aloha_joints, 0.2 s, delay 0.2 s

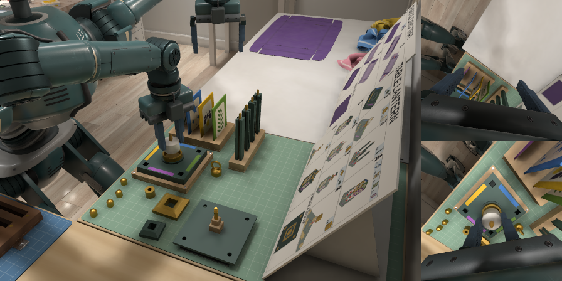R joints 118 13 -109 104 -66 73 -67, 378 3 80, 0 0 -100, 51 86 0, 36. L joints 134 61 -109 111 116 -102 -16, 380 282 202, 0 0 -100, 91 42 0, 110. Torso joints 257. Base. Camera 761 -589 563, -35 74 -57, 91 41 -3
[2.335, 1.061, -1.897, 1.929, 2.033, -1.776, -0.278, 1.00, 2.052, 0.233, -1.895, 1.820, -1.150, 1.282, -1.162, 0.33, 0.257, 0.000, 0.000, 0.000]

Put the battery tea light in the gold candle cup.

[2.335, 1.061, -1.897, 1.929, 2.033, -1.776, -0.278, 1.00, 2.044, 0.232, -1.900, 1.822, -1.160, 1.274, -1.159, 0.29, 0.257, 0.000, 0.000, 0.000]
